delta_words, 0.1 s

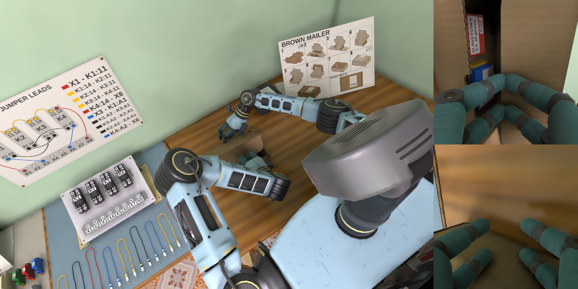R -106 837 661, -54 81 -24, 69 59 43, 30, tips 19 -23 131, 19 23 131, -19 23 132, -19 -23 131. L -34 769 502, -40 49 77, -23 -87 44, 0, tips 19 6 129, 19 -6 130, -19 -7 130, -19 5 129. Base. Camera 888, -14 79 60, 98 18 0

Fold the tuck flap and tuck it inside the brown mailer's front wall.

R down 1 near 1 tipaway 0 close 1t500500500i500501500m500500499r500499500 L right 5 up 5 near 12 tipnear 10 tipright 5 open 30t500519502i500482501m500482501r500519502
